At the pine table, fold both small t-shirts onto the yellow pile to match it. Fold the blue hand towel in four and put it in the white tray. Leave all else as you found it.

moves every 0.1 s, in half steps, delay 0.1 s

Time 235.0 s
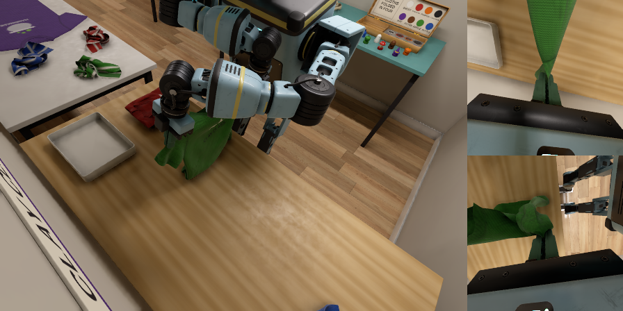C551 R525642425486598511561500579004e464583455 L468642364482598497573511432003e555593367

R512516489 L512514489
hold
hold
L498500500
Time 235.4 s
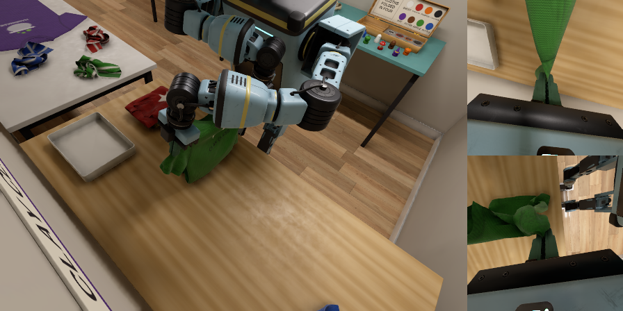C551 R526644424486598511562500579004e466586453 L469644363481598498573512432003e557593366

hold
hold
L500500500
R500500500
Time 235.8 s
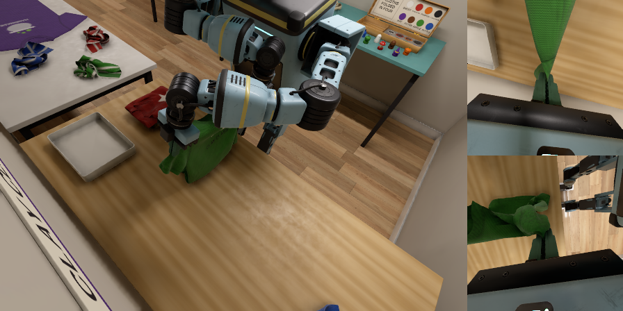C551 R526644424486598511561500579004e466586453 L469644363481598498573512432003e556593367

hold
hold
hold
hold
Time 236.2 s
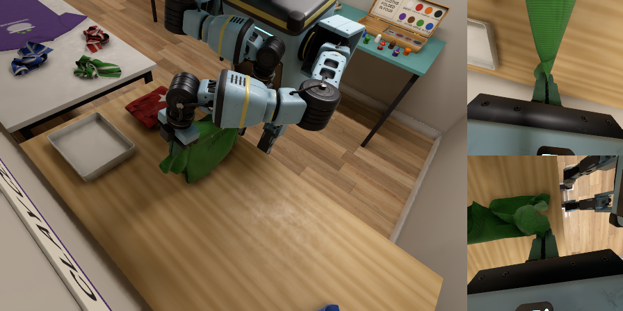C551 R526644424486598511562500579004e466586453 L469644363481598498573512432003e556593367

hold
hold
hold
hold
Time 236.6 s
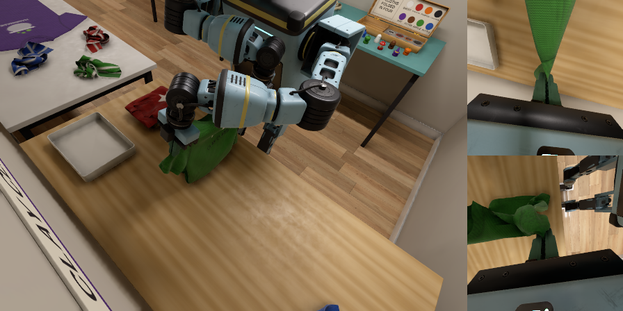C551 R526644424486598511562500579004e466586453 L469644363481598498573512432003e556593367

hold
L498500500
R498500502 L498500502 B500501500
R496500503 L497500505 B500503500
R495500505 L495500505 B500504500
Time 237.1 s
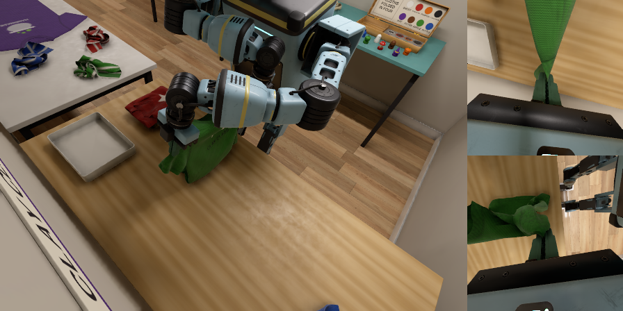C551 R526644424486598511561500579004e466586453 L469644363482598498573512432003e556593366

R493500506 L493500506 B500505500
R491500508 L491500508 B500506500
R490500510 L488500511 B500507500
R488500511 L488500511 B500508500
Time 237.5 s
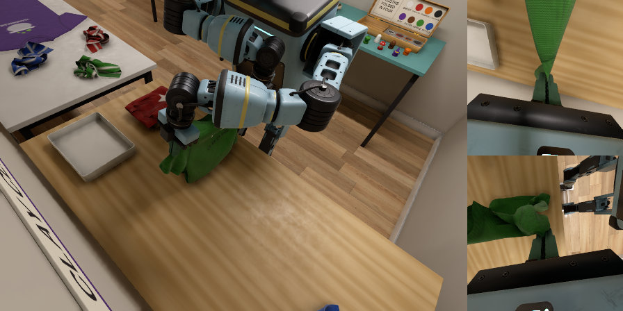C551 R526644424486598511562500579004e465585453 L469644363481598498573512432003e556593365

R486500511 L488500511 B500509500
R486500513 L486500513 B500510500
R485500515 L485500515 B500511501
R483498518 L483500516 B500512501
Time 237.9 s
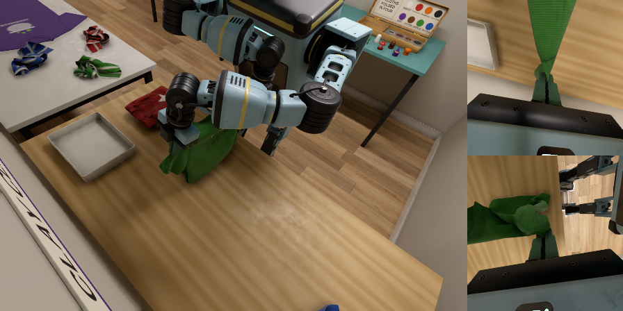C551 R526644424486598511561500579004e465585451 L469644363482598498573512432003e557593364

R483498518 L481500516 B500513500
R481500518 L479500519 B500513500
R479500519 L479500519 B500514500
R477500519 L480500520 B500515500
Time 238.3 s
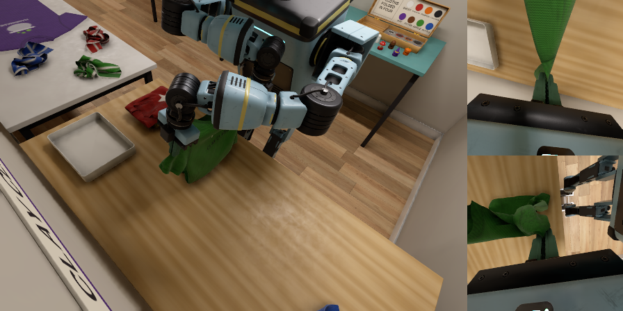C551 R526644424486598511561500579004e464585450 L469644363481598498573512432003e556593362

R478500521 L478500521 B500515500
R478500521 L478500521 B500516500
R476500523 L476500521e477492515 B500516501
R476500523 L476498523 B500517501
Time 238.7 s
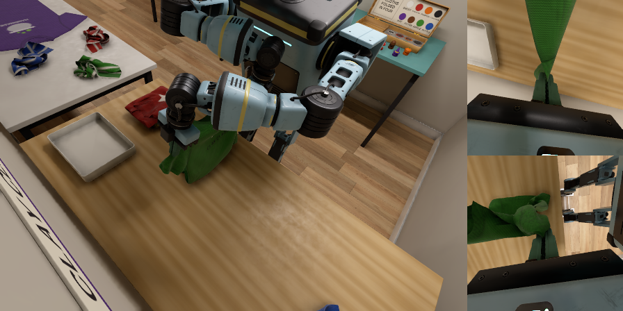C551 R526644424486598511561500579004e464585449 L469644363482598498573512432003e557593361

R476500523 L476498521 B500517500
R476500523 L476500523 B500517500
R476500521 L474500524 B500517500
R474500524 L474500524 B500517500
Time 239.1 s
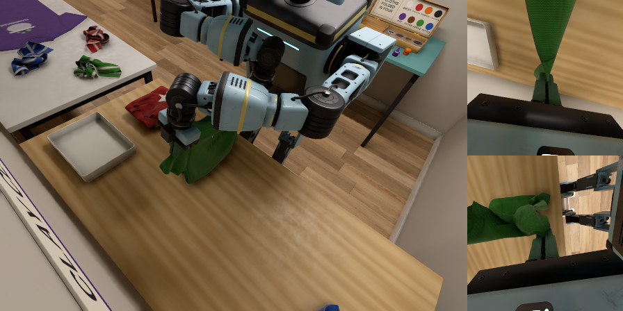C551 R526644424486598511561500579004e463585448 L470644362481598498573512433003e557593360

R474500524 L474500524 B500518500
R476500523 L476500523 B500517501
R478500521 L476500523 B500517501
R476500523 L476500521 B500517500
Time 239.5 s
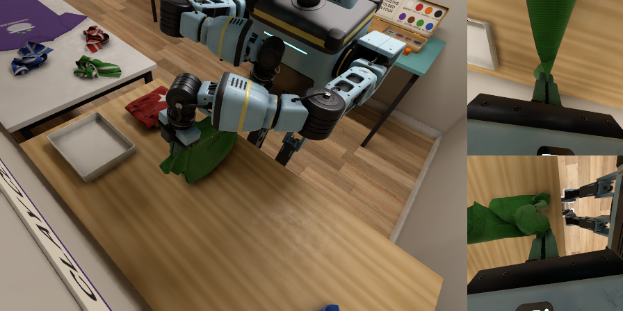C551 R527644423486598511561500579004e464585448 L470644362481598498573512433003e557593359

R476500523 L476500521 B500516500
R478500521 L478500521 B500516500
R478500521 L476500521 B500515500
R478500521 L478500521 B500515500
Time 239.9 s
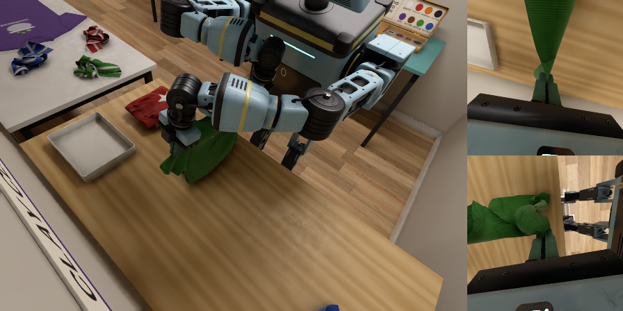C551 R527644423486598511561500579004e464585448 L470644362481598498573512433003e557594359

R479500519 L479500519 B500514501
R481500518 L481500518 B500513501
R481500516 L481500516 B500513500
R483500516 L483500516 B500512500
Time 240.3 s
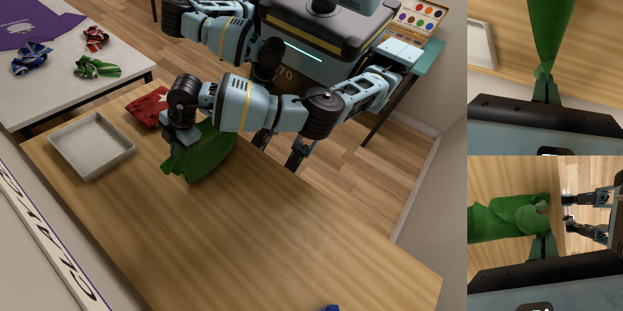C551 R527644423486598511561500579004e464586449 L470644362481598498573512433003e557594360

R485500515 L485500515 B500511500
R486498513 L486498513 B500510500
R486498513 L486500513 B500509500
R488500511 L488500511 B499508500
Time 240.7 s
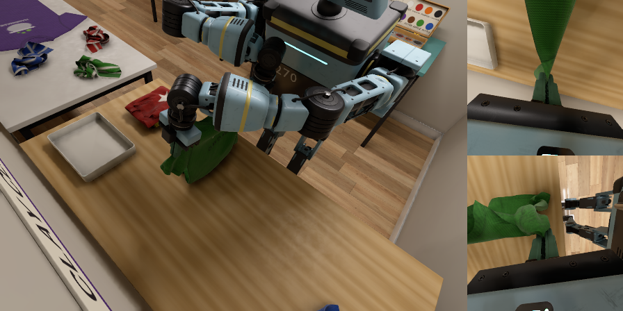C551 R527644423486598511561500579004e465586449 L470644362481598498573512433003e557594361

R490500510 L490500510 B500507500
R492500510 L491498508 B500506500
R493500506 L491500506 B500504500
R495500503 B500503500
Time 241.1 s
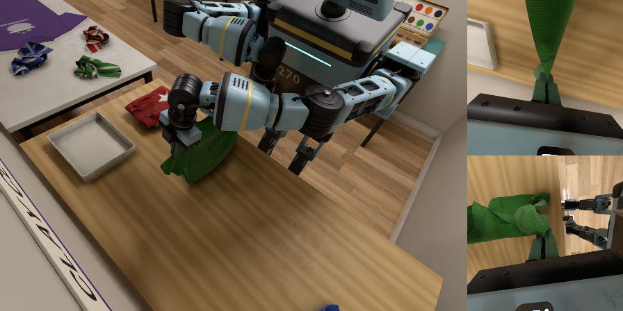C551 R527644423486598511561500579004e465586450 L470644362481598498573512433003e557594363

R497500505 L496500503 B500502500
R498500502
hold
hold
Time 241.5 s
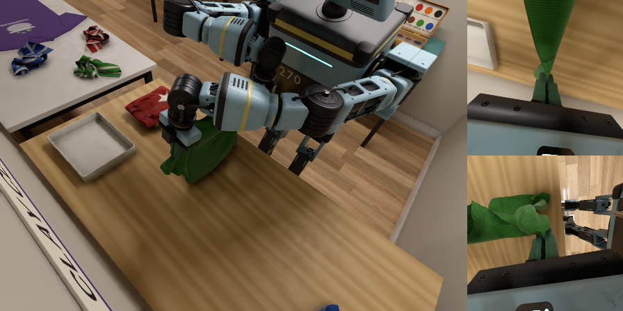C551 R527644423486598511561500579004e465586450 L470644362481598498573512433003e557594363

hold
hold
hold
hold
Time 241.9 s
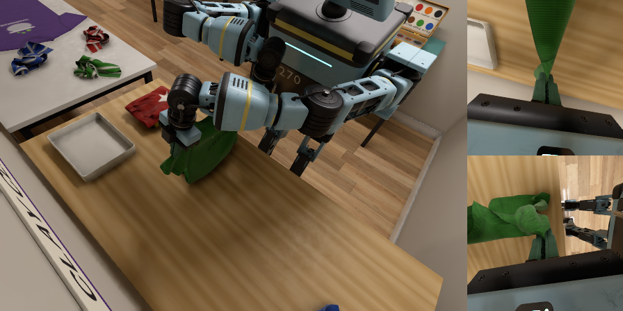C551 R527644423486598511561500579004e465586450 L470644362481598498573512433003e557594363

hold
hold
hold
hold
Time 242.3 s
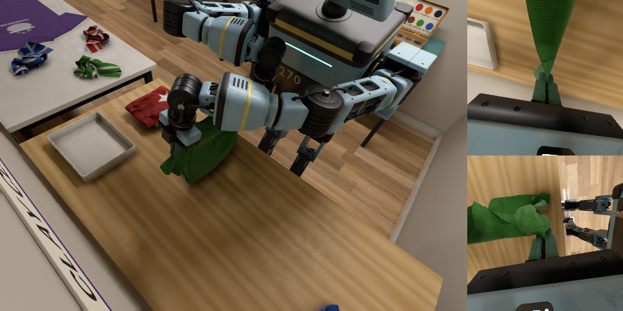C551 R527644423486598511561500579004e465586450 L470644362481598498573512433003e557594363

hold
R511512492 L510514490502500502500
R521526481 L521526481504500501500
R527534474 L527534474506502501500
R527532474498500498500 L525532474507502503500
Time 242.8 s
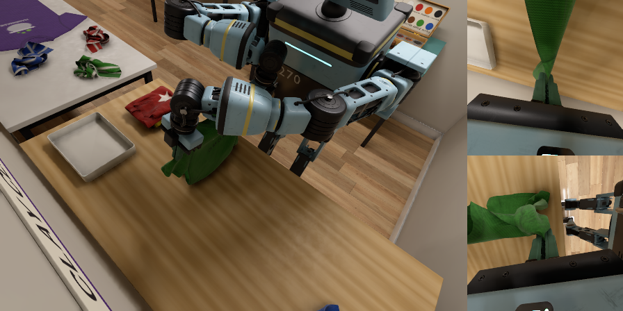C551 R530648421486598511561500579004e468589445 L473648359481598499573514433003e561597357

R526532478 L524532477
R526532478 L524532479504500501500
R526532478500502498500 L524532477506502501500
R526532476 L525532474507502503500
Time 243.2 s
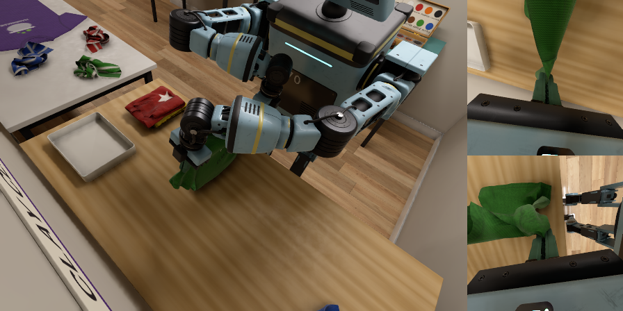C551 R536656415487599510561500579004e473593439 L479656354480598504572518433003e567602350

R526532476 L523532475505500503500
R526532478 L524532477504500501500
R526532478498500498500 L524530479506502501500
R526532478 L524530477e526514478
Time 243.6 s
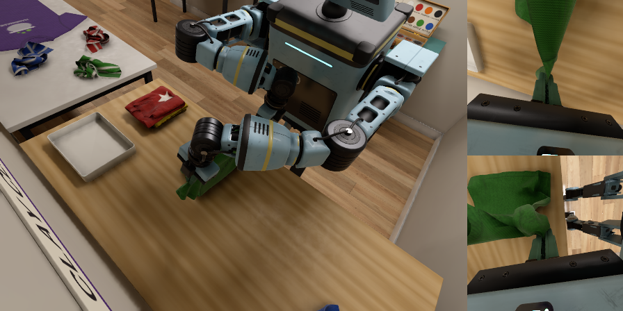C551 R541662411487599510561500579004e478598433 L484662349479597507571521433003e573607344

R526532476 L524532477505500503500e526514478
R526532476 L526532476505500503500
R526530478500502498500 L526532476507500503500
R526532478 L524532477506502501500
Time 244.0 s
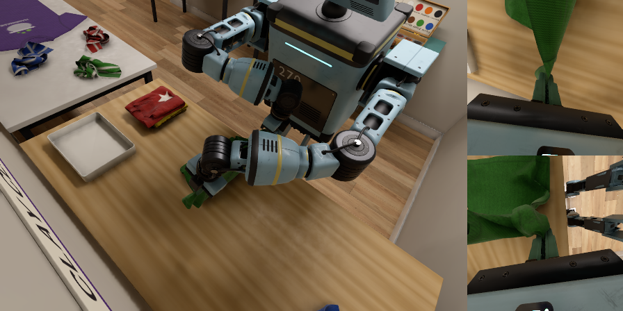C551 R546669406488599509561500579004e483603428 L489669344477597511571524434003e579610340

R526532476 L522530477504502501500
R526532478498500498500 L523532475504500501500
R525532481 L522532477507500503500
R521530481498500498500 L520532480507500505500
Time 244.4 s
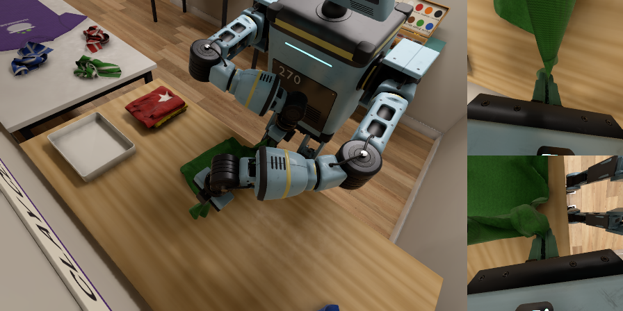C551 R552676401489599509562500579004e489608424 L494676339476596515570527434003e584615338

R521530481497500496500 L519530482507500507500
R521530481 L521530481507500505500
R521532481 L520530480507502505500
R521532481497502496500 L518532480505502505500
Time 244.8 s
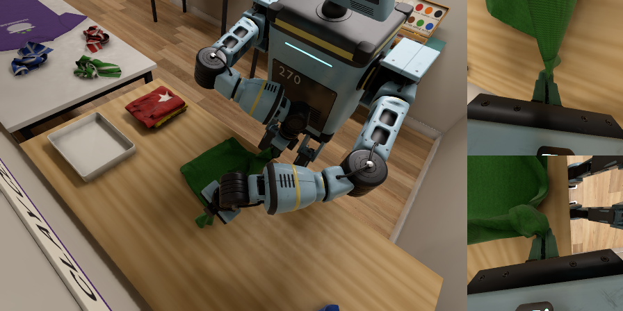C551 R556682397490599507562500579004e493612422 L498682335473594520569533436003e589620336

R521530481 L519532482507500507500
R521530483497500496500 L520530480507500507500
R521532483 L520532480507500505500e518514496
R521532481500500498500 L518530480505500505500
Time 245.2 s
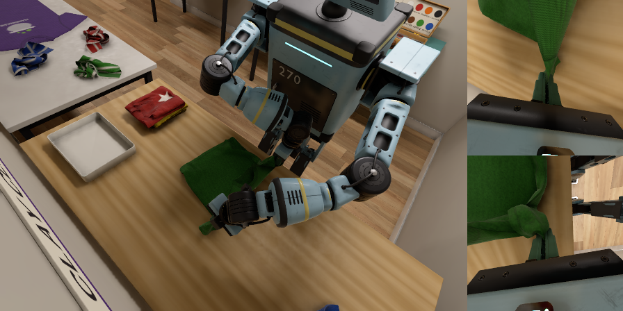C551 R561689393493600506562500579004e498617420 L503689331469592525567540437003e594624335

R521530481497500496500 L518530480505500505500
R521530481 L520532480507500505500
R521532481 L519530482507500505500
R521532481498502498500 L520530480507502505500
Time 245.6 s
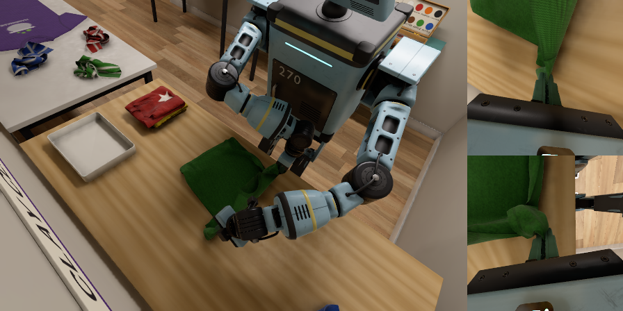C551 R565696389494600505561500579004e503621419 L507696327467589530565545439003e596629335

R521530483497502496500 L520530480507502507500
R519528484 L517530482505500505500
R512518489500500498500 L510520490503500504500
hold
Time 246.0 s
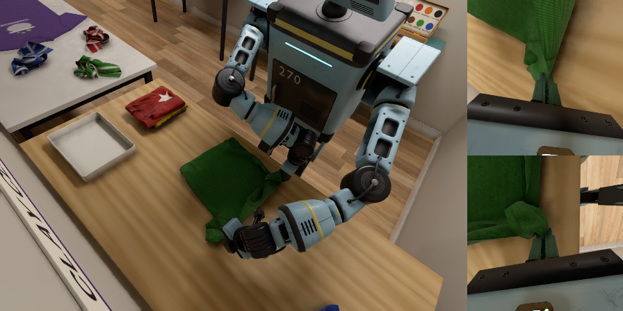C551 R569702385495600504562500579004e507625418 L511702323464587534563550440003e598633336

R500500500
L500500500
hold
hold
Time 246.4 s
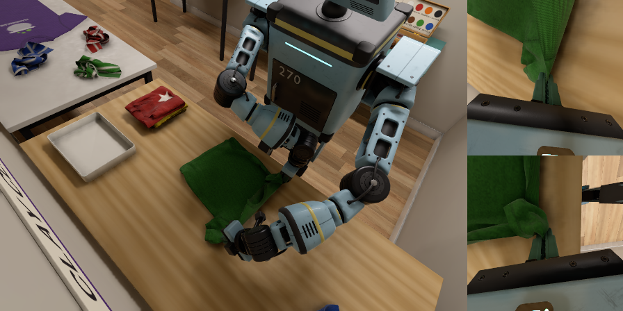C551 R569702385496600503562500579004e507625418 L511703323463587534563550440003e598633336

R502504500 L502504498500500498500
R504508499 L503508495497500496500
R506510499 L503510495497500496500
R505510497500500500526 L503508495497500496528
R505504497 L502504498494500493500
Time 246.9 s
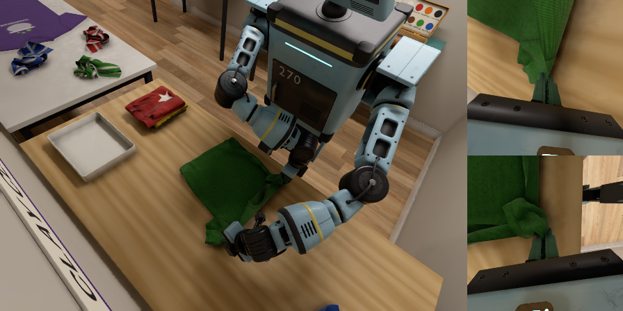C551 R570704384496600503562500579008e509626418 L512704322465588533564548440004e597633337

R502498498500500500519 L502498498489500488522
R502494498 L500494500489500488500
L502496500492500491503
L502500500493500493500
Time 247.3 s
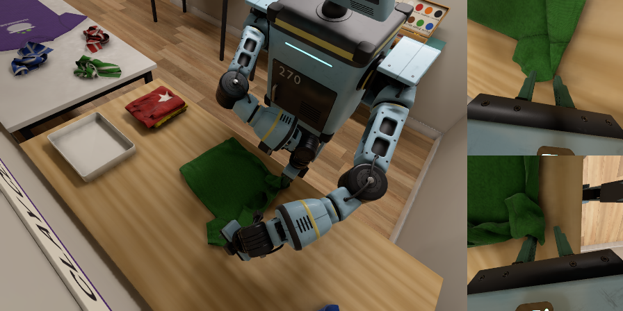C551 R571704384496600504562500579034e509626418 L512704321472592527567539437036e595630337

R502498498 L503500495493500493500
R502490498 L508498490492500491500
R500482500500500500503 L517496482492500489500
R498478500 L520496480489500488500
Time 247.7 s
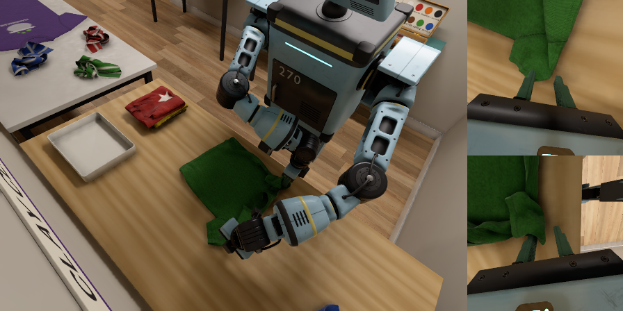C551 R571702384496600503562500579034e509625417 L513703320477595521569531435036e594628336

R500478500 L520496480489500488500
R500480500 L520496480490500490500e500482492
R500478500 L521494481490500490500
R495472503 L520482486490500490500
